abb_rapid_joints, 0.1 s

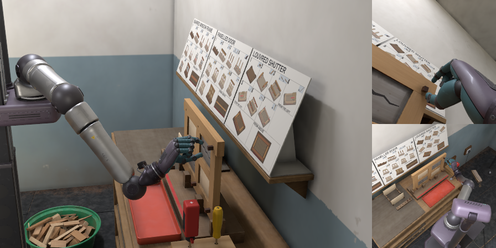R joints 71 94 26 48 -70 -89 28, 564 -499 1094, 100 -5 -2, 2 0 100, 15, tips 15 26 124, 15 68 125, 6 43 74, -10 40 66, -22 39 60. Torso joints 840. Camera 156 -1708 1653, 27 90 -35, 96 -28 3
MoveAbsJ [70.9,93.7,26.2,47.5,-70.0,-88.8,27.5], vmax, fine, tool0;
g_MoveTo 15.0;
Set_thumb [15.2,26.0,124.1];
Set_index [15.2,68.5,125.4];
Set_middle [6.1,43.4,73.7];
Set_ring [-9.9,40.2,66.0];
Set_little [-21.6,38.8,59.6];
Set_torso [839.9];

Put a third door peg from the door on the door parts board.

MoveAbsJ [69.6,94.8,25.8,44.4,-70.5,-88.7,27.0], vmax, fine, tool0;
g_MoveTo 10.3;
Set_thumb [15.2,30.0,123.1];
Set_index [15.2,63.5,124.4];
Set_middle [5.9,43.2,73.7];
Set_ring [-9.9,40.2,65.0];
Set_little [-20.6,38.8,58.6];
